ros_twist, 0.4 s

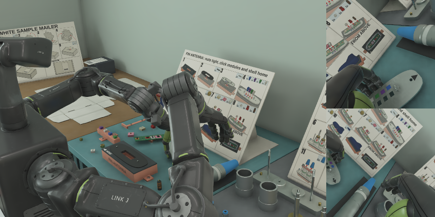R 410 -274 152, 0 1 -100, 98 18 1, 96, tips 15 -12 123, 21 106 124, 4 106 125, -13 107 122, -28 104 102. L 474 -78 21, 0 -1 -100, -93 37 0, 50, tips 16 -14 124, 21 -79 125, 4 -79 125, -13 -78 122, -28 -76 109. Base. Camera -173 -929 641, 53 75 -40, 80 -59 -6

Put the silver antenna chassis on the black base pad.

right_twist: {linear: {x: 0.000, y: 0.000, z: 0.000}, angular: {x: 0.00, y: 0.00, z: 0.00}}
right_gripper: {position: 0.096}
right_thumb: {thumb_x: 0.000, thumb_y: 0.000, thumb_z: 0.000}
right_index: {index_x: 0.000, index_y: 0.000, index_z: 0.000}
right_middle: {middle_x: 0.000, middle_y: 0.000, middle_z: 0.000}
right_ring: {ring_x: 0.000, ring_y: 0.000, ring_z: 0.000}
right_little: {little_x: 0.000, little_y: 0.000, little_z: 0.000}
left_twist: {linear: {x: 0.000, y: 0.000, z: 0.035}, angular: {x: 0.00, y: 0.00, z: 0.00}}
left_gripper: {position: 0.035}
left_thumb: {thumb_x: 0.000, thumb_y: 0.000, thumb_z: 0.000}
left_index: {index_x: 0.000, index_y: 0.005, index_z: 0.000}
left_middle: {middle_x: 0.001, middle_y: 0.005, middle_z: 0.001}
left_ring: {ring_x: 0.000, ring_y: 0.000, ring_z: 0.000}
left_little: {little_x: 0.000, little_y: 0.005, little_z: 0.000}
cmd_vel: {linear: {x: 0.000, y: 0.000}, angular: {z: 0.000}}
